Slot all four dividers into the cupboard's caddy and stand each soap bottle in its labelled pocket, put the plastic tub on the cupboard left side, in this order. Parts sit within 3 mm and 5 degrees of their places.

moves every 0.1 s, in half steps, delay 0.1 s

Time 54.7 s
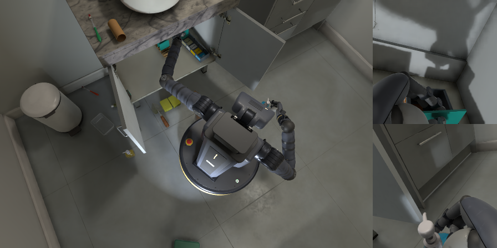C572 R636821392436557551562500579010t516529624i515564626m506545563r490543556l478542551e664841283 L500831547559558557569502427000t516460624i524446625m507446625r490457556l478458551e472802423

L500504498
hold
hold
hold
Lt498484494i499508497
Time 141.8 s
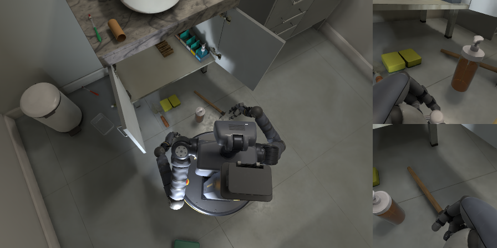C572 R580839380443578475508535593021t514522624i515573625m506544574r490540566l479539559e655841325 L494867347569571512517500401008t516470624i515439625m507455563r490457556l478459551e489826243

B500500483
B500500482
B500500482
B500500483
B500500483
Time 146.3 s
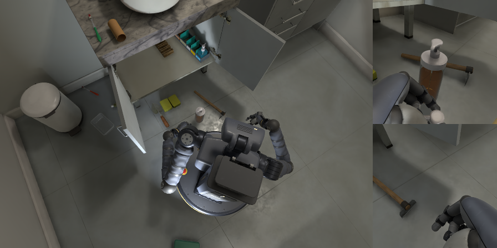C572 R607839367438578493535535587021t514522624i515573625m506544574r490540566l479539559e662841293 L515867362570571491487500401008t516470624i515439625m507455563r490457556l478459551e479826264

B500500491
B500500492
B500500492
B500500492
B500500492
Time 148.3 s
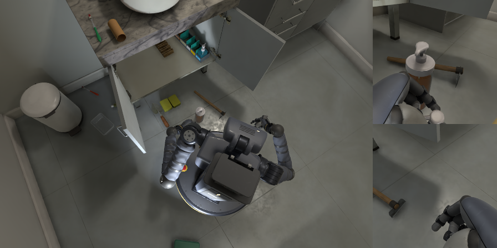C572 R614839362438578499543535583021t514522624i515573625m506544574r490540566l479539559e662841283 L522867365569571484478500403008t516470625i515439625m507455563r490457556l478459551e477826271

B500500495
B500500489
B500500489
hold
hold
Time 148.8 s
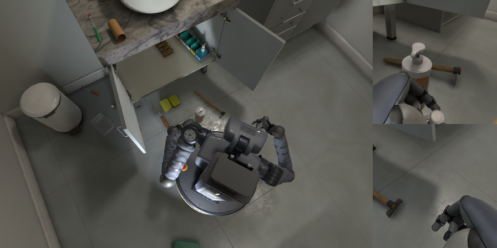C572 R616839360438578501545535582021t514522624i515573625m506544574r490540566l479539559e662841280 L524867366568571482475500403008t516470625i515439625m507455563r490457556l478459551e476826273

hold
B500500500
hold
hold
L496498500500498500500
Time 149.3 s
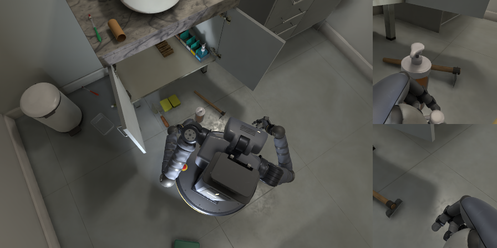C572 R616839360438578501545535582021t514522624i515573625m506544574r490540566l479539559e662841280 L524867366568571482475500403008t516470624i515439625m507455563r490457556l478459551e476826273

L492498503
L484496505500494500500
L473494508500488500500
L457490514500482500500
L448488524500478500500
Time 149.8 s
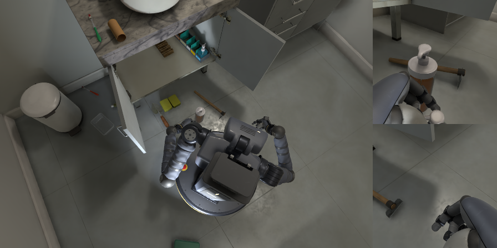C572 R616839360438578501545535582021t514522624i515573625m506544574r490540566l479539559e662841280 L521866367569571486480500402008t516470625i515439625m507455563r490457556l478459551e477825272

L439484537500474500500
L436478548500472500500
L441474561500472500500
L452470572500474500500
L469464581500474500500e478538552
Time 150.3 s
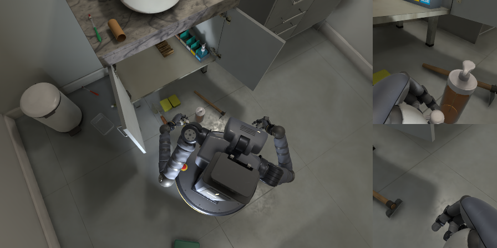C572 R616839360438578501545535582021t514522624i515573625m506544574r490540566l479539559e662841280 L505861379571571503504500400008t516470624i515439625m507455563r490457556l478459551e474825274

L483462586500476502500e483546564
L501458588500478502500
L518456589500478500500
L533454588500476500500e494552597
L541452587500476500500e503552608
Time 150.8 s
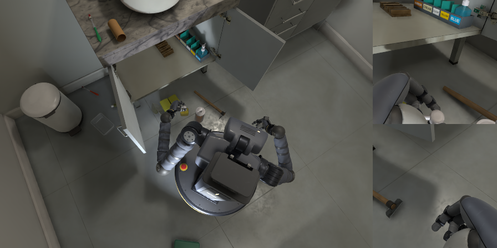C572 R616839360438578501545535582021t514522624i515573625m506544574r490540566l479539559e662841280 L503849405568571519528499404008t515470624i515439625m507455563r490457556l478459551e469840299

L547450582502476500500e518552619
L551450580502476500500
L553450580500476500500
L553448580500476500500
L549446580500476500500
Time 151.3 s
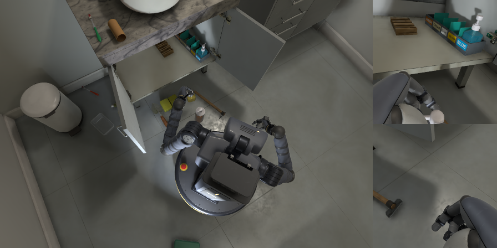C572 R616839360438578501545535582021t514522624i515573625m506544574r490540566l479539559e662841280 L515837426563571532546500411008t515470624i515439625m507455563r490457556l478459551e474851326

L543444581500476502500
L535440579500478502500
L523438578502480500500
L507438578502480500500
L490438575500482500500
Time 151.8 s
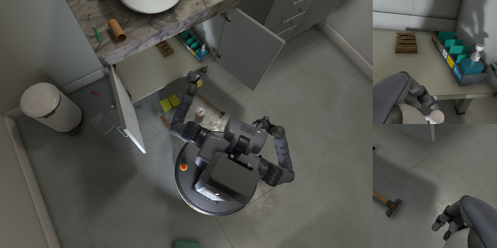C572 R616839360438578501545535582021t514522624i515573625m506544574r490540566l479539559e662841280 L525822449554571545564500423008t515470624i515439625m507455563r490457556l478459551e487849362

L472438573500486500500
L458440568500488500500
L447442565502492500500e488450553
L443446565502494500500e484450548
L452452570e490448547
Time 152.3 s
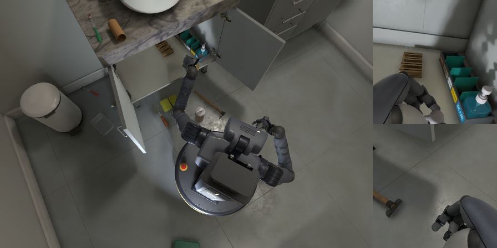C572 R616839360438578501545535582021t514522624i515573625m506544574r490540566l479539559e662841280 L515804470547571552574500432008t516470624i515439625m507455563r490457556l478459551e489833385

L466456575500498500500
L485462582502498500500
L503470586502498500500
L523480588
L537484585502500500500
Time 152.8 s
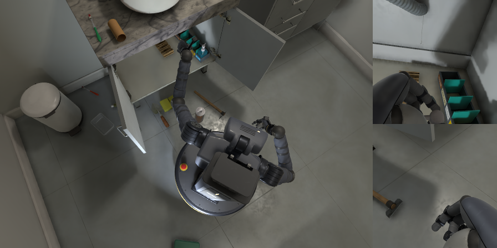C572 R616839360438578501545535582021t514522624i515573625m506544574r490540566l479539559e662841280 L509795490547571552575500434008t515470624i515439625m507455563r490457556l478459551e491821396

L545494577
L546500568
L543508557
L538512545502502500500
L529514534
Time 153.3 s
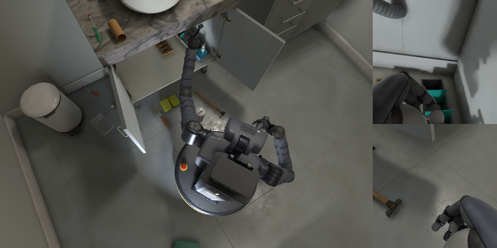C572 R616839360438578501545535582021t514522624i515573625m506544574r490540566l479539559e662841280 L520794511547571552575500434008t515470624i515439625m507455563r490457556l478459551e505808406

L520514524
L511512515
L507512507
L504508504
hold
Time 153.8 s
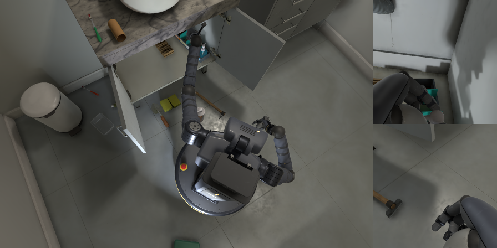C572 R616839360438578501545535582021t514522624i515573625m506544574r490540566l479539559e662841280 L524798517547571552574500433008t515470624i515439625m507455563r490457556l478459551e507807406

hold
hold
hold
L500500500
L502500500
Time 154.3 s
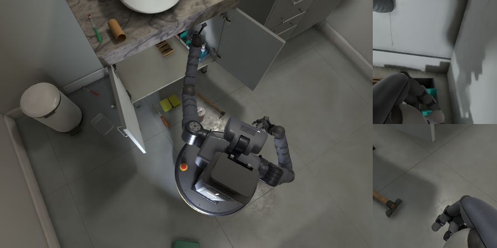C572 R616839360438578501545535582021t514522624i515573625m506544574r490540566l479539559e662841280 L524799517547571553574500433008t515470624i515439625m507455563r490457556l478459551e507807406

L504502500500500502500
L504504500502500502500
L502508500502498502500
L502512502
L504518502502500502500
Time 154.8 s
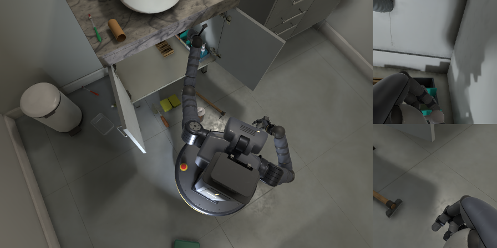C572 R616839360438578501545535582021t514522624i515573625m506544574r490540566l479539559e662841280 L525800517546571553575501433008t515470624i515439625m507455563r490457556l478459551e508808406

L502526500
L500532500
L500534500
L500540498
L500540498e491520491
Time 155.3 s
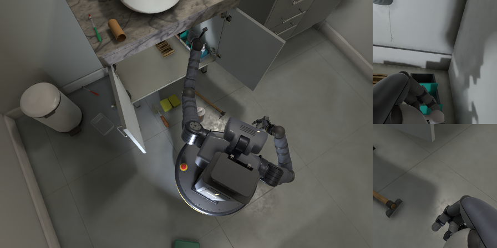C572 R616839360438578501545535582021t514522624i515573625m506544574r490540566l479539559e662841280 L525809517546571554575503433008t515470624i515439625m507455563r490457556l478459551e507813403

L500536500e491516493
L500528500e496512494
L500522500
L500514500
L500508500
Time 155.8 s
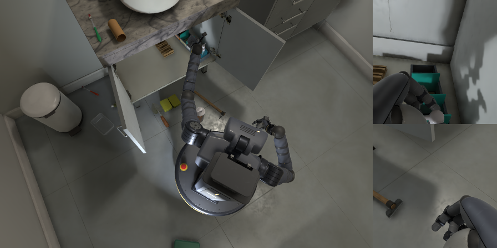C572 R616839360438578501545535582021t514522624i515573625m506544574r490540566l479539559e662841280 L526817517546571554575503433008t515470624i515439625m507455563r490457556l478459551e506817402

L500504498
hold
hold
hold
hold
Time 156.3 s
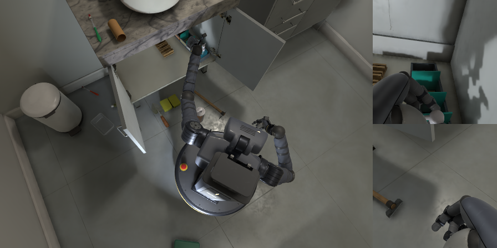C572 R616839360438578501545535582021t514522624i515573625m506544574r490540566l479539559e662841280 L526819517546571554575503434008t515470624i515439625m507455563r490457556l478459551e506817401

hold
L500498500
hold
hold
hold
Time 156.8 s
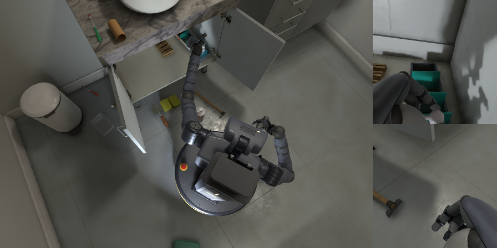C572 R616839360438578501545535582021t514522624i515573625m506544574r490540566l479539559e662841280 L526819517546571554575503434008t515470624i515439625m507455563r490457556l478459551e506817401

L502500500500498500500
L502502500
L502504500t501488496i501510497
L500504500t501495499i501505499
Lt500501500i500499500
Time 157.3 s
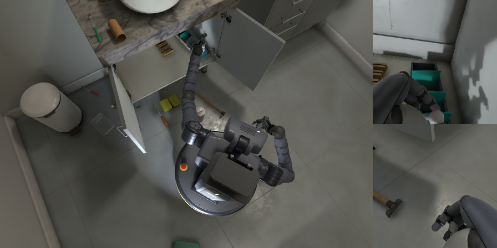C572 R616839360438578501545535582021t514522624i515573625m506544574r490540566l479539559e662841280 L526819517545571554575503434008t515470624i515438625m507455563r490457556l478459551e506817401

Lt500502500i500499500
Lt500503500i500498500
Lt500504500i500497500
Lt500506500i500493500m500500502r500501502l500501501
Lt500504500m500501507r500500504l501502505
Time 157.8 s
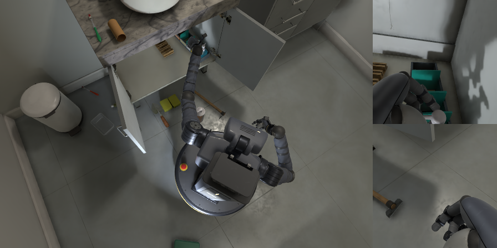C572 R616839360438578501545535582021t514522624i515573625m506544574r490540566l479539559e662841280 L526819517545571554575503434013t515473625i515435626m507455563r490457556l478459551e506817401

Lm500502508r500501504l500501504
Lm500501507r500502506l501501506
Lm500500505r500502505
Lm500500502r500500503l501501504
Lm500499502r500500502l500500502
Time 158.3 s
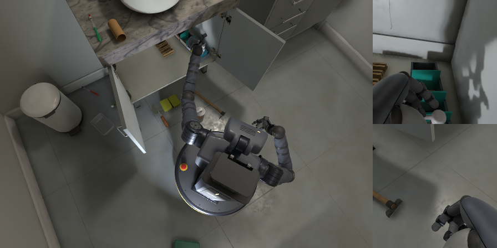C572 R616839360438578501545535582021t514522624i515573625m506544574r490540566l479539559e662841280 L526819517545571554575503434019t515477625i515429626m507457572r490459563l479461558e506817401

hold
Lr500501501
hold
L500500500498500498500r500500501
L500500502498500496500t500498500i500503500
L502500502498500496500t500494500i500506500
Li500506500
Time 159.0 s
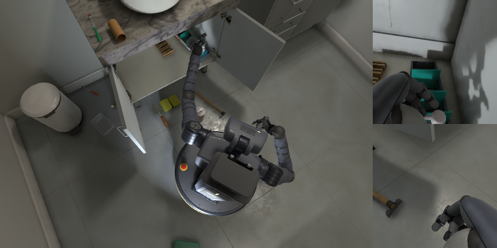C572 R616839360438578501545535582021t514522624i515573625m506544574r490540566l479539559e662841280 L526819517546571554575500434018t515476625i515431626m507456574r490460566l479461560e506817401

Lt500495500i500506500
Lt500495500i500506500
Lt500495500i501507500
Lt500497499i501505499
Lt500492497i501509496m500500498r500500498l500500498
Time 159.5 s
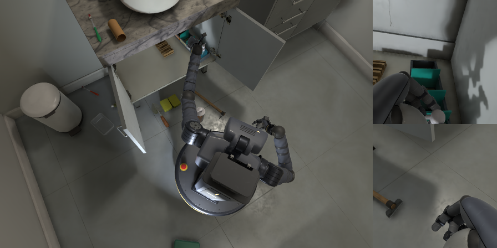C572 R616839360438578501545535582021t514522624i515573625m506544574r490540566l479539559e662841280 L526819517547571553575500434009t515471625i516437627m507456574r490460566l479461560e507817402

Lt501487496i502513495m500500497r500500497l501500497
L500496500m500500497
L500492500t501487496i502513496m500500497r500500497l501499497
L498490498m500500497r500500497
Lm500500497r500500497l500500498
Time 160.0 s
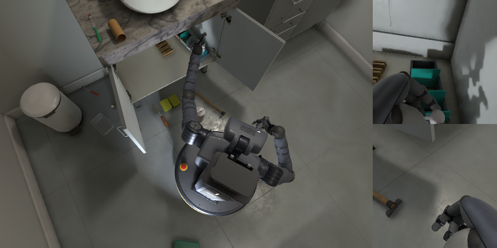C572 R616839360438578501545535582021t514522624i515573625m506544574r490540566l479539559e662841280 L526819517547571553575500434008t515470624i516438625m507456570r490460562l479460555e507816402

Lt502488497m500500497r500500497l500500498
hold
L498498498m500500497r500499497l500499498
hold
Li502512496m500500497l500499498
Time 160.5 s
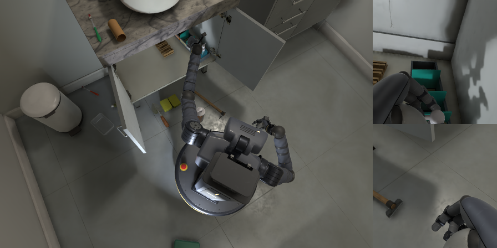C572 R616839360438578501545535582021t514522624i515573625m506544574r490540566l479539559e662841280 L526819517547571553575500434008t515470624i516439625m507456566r491459558l479460553e506816402

L500500500r499499499
L500502500
L500506500t502488497i502511497m500499499
Lt501495499i501505499
L500502498t500501500i499500500m500500501r501500500
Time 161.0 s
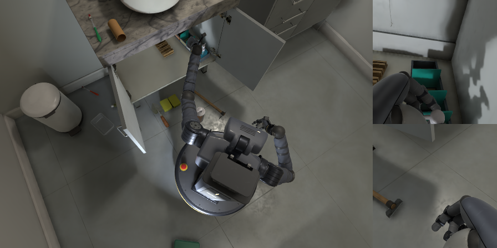C572 R616839360438578501545535582021t514522624i515573625m506544574r490540566l479539559e662841280 L526820517547571553575500434009t515470624i516438626m507455563r490458557l478459551e506817401

Lt500502500i499499500m500501501
Lt500503500i500498500
Lt500503500i500496500
Lt500506500i500492499m500500502r500502502l500501503
Lt500504500i500494499r499501504
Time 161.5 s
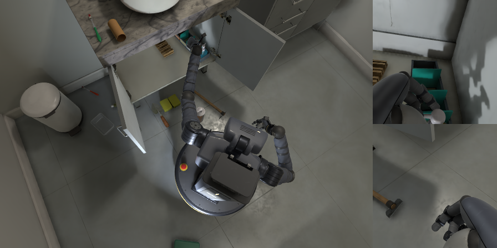C572 R616839360438578501545535582021t514522624i515573625m506544574r490540566l479539559e662841280 L526820517547571553575500434016t515475624i515433626m507456564r491459557l478459552e506817401

Li500497500m499500506l500502506
Lm499500506r500500506
Lm500500506l501501504
Lm500501504r500500504
Lm500500502
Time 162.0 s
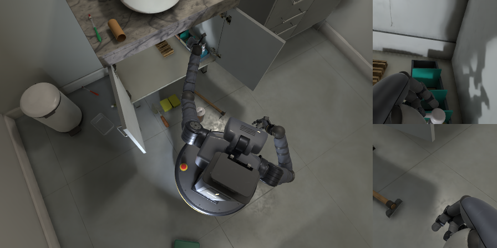C572 R616839360438578501545535582021t514522624i515573625m506544574r490540566l479539559e662841280 L526820517547571553575500434020t515477624i515429626m506456572r491460564l479461558e506817401

Lm500500502l500500501
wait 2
R510506499504504500500 L491494491
R522514500508508501500 L480486478
R538524499514512503500 L473480466
R552534498522518502500 L471480460500502500500
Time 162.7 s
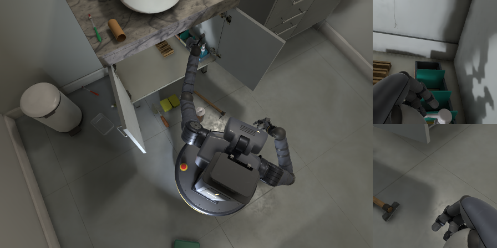C572 R619841360437577507548532582021t514522624i515573625m506544574r490540566l479539559e662842276 L523818514547571553575500434020t515477624i515429626m506457574r490460566l479461560e504819400

R562536493526522500500 L479474446504508502500
R563534487528522498500 L496468428506516501500
R563528481528522494500 L517468418510524501500e452538458
R562522473527522492500 L539472416514532499500
R557514465527520490500 L555478415516534497500
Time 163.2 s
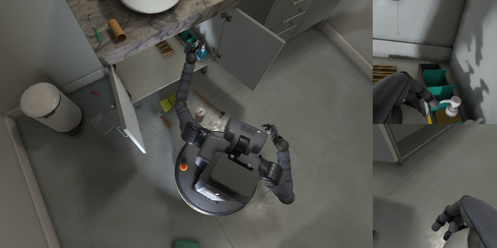C572 R636850358443573537564511576021t514522624i515573625m506544574r490540566l479539559e656841248 L522810495553568551566505425020t515478624i515429626m506457574r490460566l479461560e494827392

R553508459527520490500 L563484416518534495500
R546502452527520490500 L561500417517534493500
R542496446527520488500 L555516417515532489500
R538488447527520486500 L542538424513528487500
R535484445527520486500 L525556436513526487500
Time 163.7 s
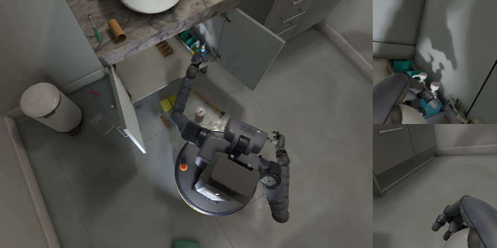C572 R650850346460566564577486562021t514522624i515573625m506544574r490540566l479539559e640834223 L538809472571556542541515410020t515478624i515429626m506457574r490460566l479461560e488840378

R535480445525520486500 L512560431511526485500
R534474445525520484500 L509552417511524483500e455530399
R532468447525520484500 L510542405508524481500
R530462449523520484500 L512536401506522479500
R523462458519516486500 L512528399502520478500
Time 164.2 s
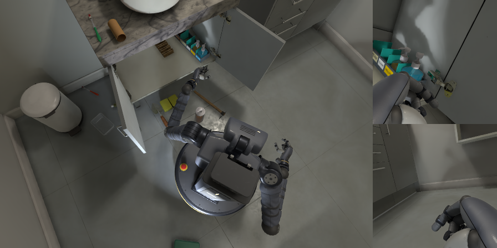C572 R661842332483552583583461541021t514522624i515573625m506544574r490540566l479539559e621826209 L542823449587541529523519405020t515478624i515429626m506457574r490460566l479461560e478849352

R514468471515512491500 L513524397500520478500
R507482485510508495500 L513522397496518478500
R503494494 L513520397492516479500
L515518396490516479500
L515518396486514479500
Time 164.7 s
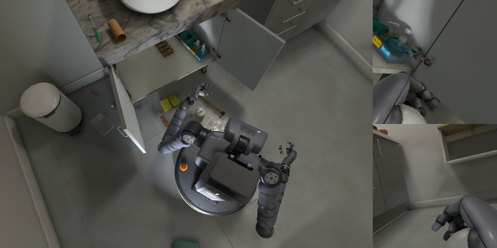C572 R664836327493545589583453531021t514522624i515573625m506544574r490540566l479539559e611823206 L546828420597522514511513401020t515478624i515429626m506457574r490460566l479461560e469847324

L513516397482512481500
L514514399478510482500
L513510417479508486500
L511506437483506489500e503476444
L507504463490504495500e505486465
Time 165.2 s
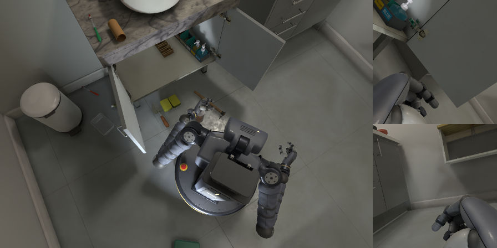C572 R664837327493545589583453531021t514522624i515573625m506544574r490540566l479539559e611823206 L550831394600508503503494400020t515478624i515429626m506457574r490460566l479461560e463837301

L503502486496502498500e501494488
Le498500500
hold
hold
B499500504
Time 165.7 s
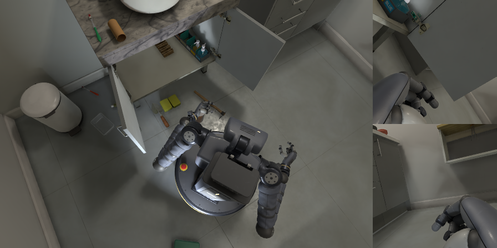C572 R664837327493545589583453531021t514522624i515573625m506544574r490540566l479539559e611823206 L550832391600506502502491400020t515478624i515429626m506457574r490460566l479461560e464836296

B497500513
B494500525
R498500502 B490500537
B488499548
L498500500 B486499557
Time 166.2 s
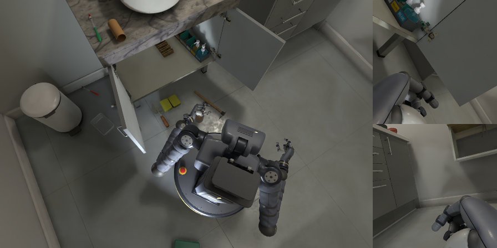C572 R658837333485545588580453538021t514522624i515573625m506544574r490540566l479539559e615823208 L540832387599506510511491401020t515478624i515429626m506457574r490460566l479461560e462836288

R500500502 B484499564
B482499569
B481499574
R500500500500498500500 B480499576
B480499577
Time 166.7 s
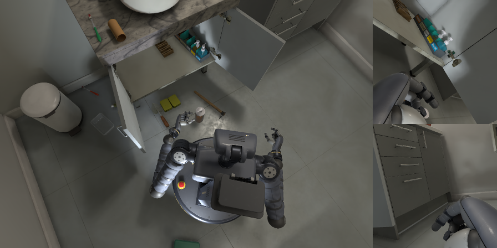C572 R639837351463545581567453557021t514522624i515573625m506544574r490540566l479539559e629823218 L511832372593506535536491407020t515478624i515429626m506457574r490460566l479461560e461835257

B481499576
B482499573
B483499567
B484499560
B486499552
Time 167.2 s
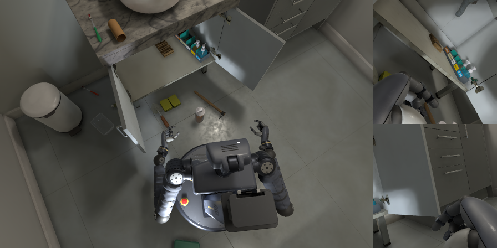C572 R615837362442545568549453573021t514522624i515573625m506544574r490540566l479539559e643823233 L485832348580506559560491420020t515478624i515429626m506457574r490460566l479461560e469835224

B489499543
B492500532
R502500498 B495500520
R502500498500502500500 L502500500
R502500500 L502500502
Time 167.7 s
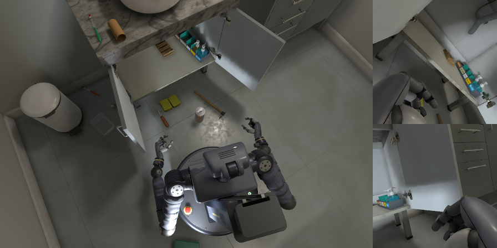C572 R603837365434545560539453579021t514522624i515573625m506544574r490540566l479539559e648823241 L476832335572506569569491429020t515478624i515429626m506457574r490460566l479461560e477835207

hold
hold
hold
L503518492496504498500
L509538483490508497500
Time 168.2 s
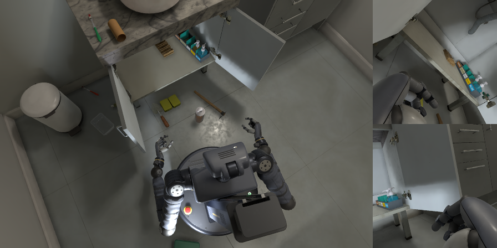C572 R603837365434545560540453579021t514522624i515573625m506544574r490540566l479539559e647823241 L477832335572506569569491428020t515478624i515429626m506457574r490460566l479461560e477836207

L512562475484512495500
L511580467479516494500
L507590463477518492500
L499592462479520492500
L485592463483518491500
